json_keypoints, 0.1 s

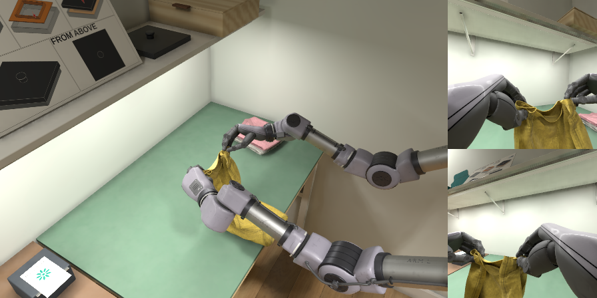R 774 -66 203, 33 74 -58, 86 0 50, 0, tips 16 47 121, 21 59 126, 5 57 125, -11 51 122, -29 52 109. L 779 72 190, 35 -74 -58, -86 -1 -50, 0, tips 14 -45 122, 21 -58 126, 5 -59 125, -11 -52 122, -29 -53 109. Base. Camera 290 749 938, 41 -67 -61, -85 -53 1
{"right": {"points": [733.7, -154.8, 272.8, 765.2, -65.7, 198.3, 782.4, -65.6, 208.4], "thumb": [15.8, 47.5, 121.4], "index": [21.4, 58.6, 126.0], "middle": [5.0, 56.6, 125.1], "ring": [-11.1, 50.6, 121.6], "little": [-29.0, 51.7, 109.3]}, "left": {"points": [738.0, 160.3, 259.4, 770.8, 71.7, 184.8, 788.1, 71.9, 194.8], "thumb": [13.7, -44.5, 121.9], "index": [21.4, -58.5, 125.6], "middle": [5.0, -59.4, 125.5], "ring": [-11.2, -52.4, 122.1], "little": [-29.4, -53.3, 109.1]}, "base": [0.0, 0.0, 0.000]}

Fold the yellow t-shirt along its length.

{"right": {"points": [732.3, -154.9, 272.8, 763.7, -65.8, 198.3, 781.0, -65.7, 208.4], "thumb": [18.9, 67.3, 111.3], "index": [20.4, 40.6, 118.8], "middle": [5.0, 49.4, 121.9], "ring": [-11.2, 50.5, 121.6], "little": [-29.2, 51.6, 109.3]}, "left": {"points": [736.6, 160.2, 259.4, 769.4, 71.6, 184.8, 786.7, 71.8, 194.8], "thumb": [18.0, -65.8, 111.6], "index": [20.5, -42.5, 118.8], "middle": [5.0, -49.8, 121.3], "ring": [-11.4, -52.9, 122.0], "little": [-29.7, -53.7, 109.1]}}
